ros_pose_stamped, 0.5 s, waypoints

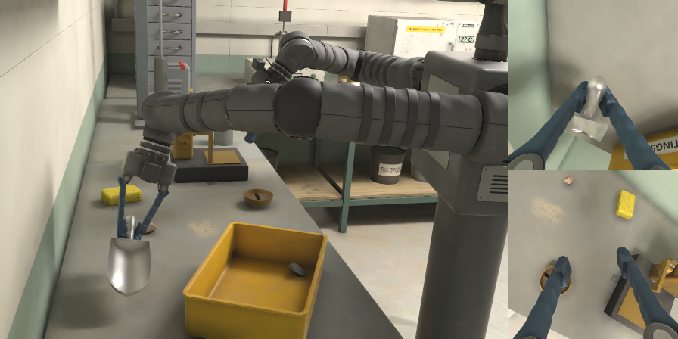R 518 -294 207, 57 19 -80, 73 -57 38, 72. L 723 99 77, 25 31 -92, -92 -23 -33, 10. Camera 494 1093 557, -2 -95 -32, -100 0 4
right_pose: {position: {x: 0.5175, y: -0.2936, z: 0.2068}, orientation: {x: 0.829, y: 0.461, z: 0.311, w: 0.059}}
right_gripper: {position: 0.0720}
left_pose: {position: {x: 0.7226, y: 0.0994, z: 0.0773}, orientation: {x: -0.785, y: 0.585, z: -0.007, w: 0.204}}
left_gripper: {position: 0.0102}

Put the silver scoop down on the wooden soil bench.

right_pose: {position: {x: 0.5175, y: -0.2945, z: 0.2077}, orientation: {x: 0.829, y: 0.461, z: 0.311, w: 0.059}}
left_pose: {position: {x: 0.7306, y: 0.0934, z: 0.0273}, orientation: {x: -0.737, y: 0.634, z: 0.008, w: 0.234}}
left_gripper: {position: 0.0000}
